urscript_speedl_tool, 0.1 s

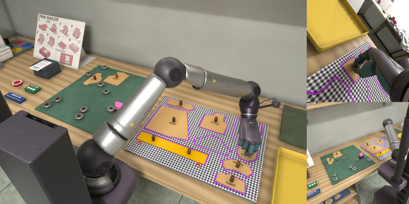R 368 714 599, 0 100 0, -5 0 -100, 4, tips 15 36 124, 24 53 125, 6 57 125, -10 43 56, -22 42 51. Base. Camera 746, -1 61 79, 100 1 0

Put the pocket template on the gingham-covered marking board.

speedl(in_tool([0.000, 0.000, 0.000, 0.00, 0.00, 0.00]), a=5)
rq_move(246)
set_thumb([-0.005, -0.046, 0.010])
set_index([0.005, 0.025, 0.005])
set_middle([0.000, 0.030, 0.010])
set_ring([0.000, 0.000, 0.000])
set_little([0.000, 0.000, 0.000])
set_base([0.000, 0.000, 0.00])
